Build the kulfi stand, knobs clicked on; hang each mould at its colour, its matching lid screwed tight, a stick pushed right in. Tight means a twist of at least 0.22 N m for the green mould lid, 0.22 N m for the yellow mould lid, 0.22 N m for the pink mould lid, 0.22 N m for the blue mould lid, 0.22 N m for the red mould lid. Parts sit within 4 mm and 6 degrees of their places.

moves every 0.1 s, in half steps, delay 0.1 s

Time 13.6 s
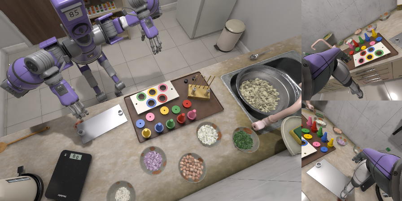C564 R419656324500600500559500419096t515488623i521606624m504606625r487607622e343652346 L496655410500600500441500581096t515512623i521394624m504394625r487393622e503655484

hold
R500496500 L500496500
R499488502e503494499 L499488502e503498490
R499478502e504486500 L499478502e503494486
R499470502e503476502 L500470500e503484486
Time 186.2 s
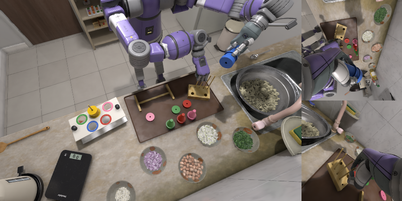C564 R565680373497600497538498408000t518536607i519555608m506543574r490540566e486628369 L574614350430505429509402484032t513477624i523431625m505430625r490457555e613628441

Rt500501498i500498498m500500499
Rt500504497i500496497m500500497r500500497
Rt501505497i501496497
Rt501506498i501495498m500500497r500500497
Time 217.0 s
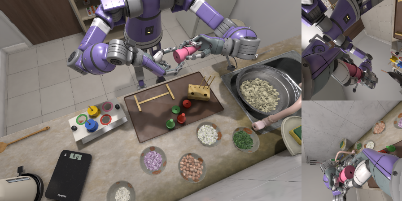C564 R524614352586502551540559430043t516515624i524573625m507573625r490544556e416643372 L532614357410497456543474414033t515478624i524430625m507429625r490457556e596641419

R502500501531500518500t502526495i498487497m499487496 L500498500439500465500
R501500503531500518500t502529493i498486497m499486495 L500498500440500463500
R501500503529500517500t502524495i498488497m499488496 L499498502440500463500
R500500500529500517500m500488496 L499498502438500464500
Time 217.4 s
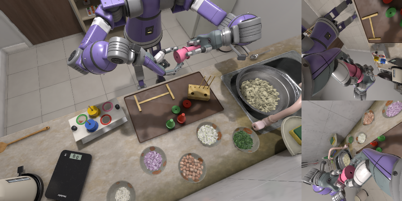C564 R524614352586501551531579447042t515516624i524573625m506573625r490544556e419638369 L532614357410501457529428437033t515478624i524430625m507429625r490457556e598635420

R500500500531500518500t503525495i498487497m500487496 L500498500438500464500
R502500501530500520500t503524495i498488498m500488496 L500498500439500465500
R502500501530500520500 L500500500438500464500
R501500503531500518500 L499500502438500464500
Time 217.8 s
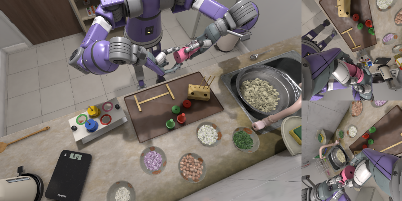C564 R524614352586501551519592467043t515515624i524573626m506573625r490544556e423634367 L532614357410504456506403478033t515478624i524430625m507429625r490457556e602632423

R501500503531500518500 L499500502439500465500
R502500501531500518500t503526495i498487497m500487496 L499500502438500464500
R502500501531498518500t503524495i498488497m500488496 L500500500439498465500
R502500501531498518500 L498500499438500464500
